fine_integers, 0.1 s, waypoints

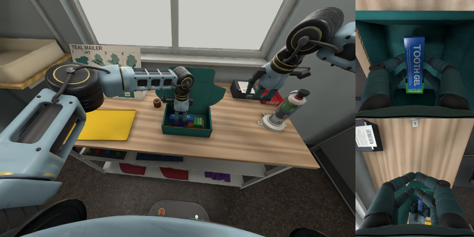R 509 -244 230, 26 0 -97, -97 0 -26, 0, tips 19 -6 130, 19 7 131, -19 5 131, -19 -8 131. L 518 28 56, -1 0 -100, 100 0 -1, 27, tips 19 21 131, 19 -22 131, -19 -22 131, -19 22 130. Base. Head 6 50. Camera 131 6 520, 63 6 -77, 10 -100 0
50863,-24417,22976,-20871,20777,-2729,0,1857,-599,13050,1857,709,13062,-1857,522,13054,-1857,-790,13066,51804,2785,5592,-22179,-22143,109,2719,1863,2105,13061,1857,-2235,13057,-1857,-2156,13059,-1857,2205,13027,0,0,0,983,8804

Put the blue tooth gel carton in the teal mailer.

50842,-24435,22975,-20916,20721,-2805,0,1857,-461,12995,1857,429,12859,-1857,174,12884,-1857,-480,12881,51775,2848,4381,-22195,-22211,80,1368,1863,1309,12819,1857,-1014,12632,-1857,-945,12643,-1857,1050,12679,-28,-50,-5,960,8726
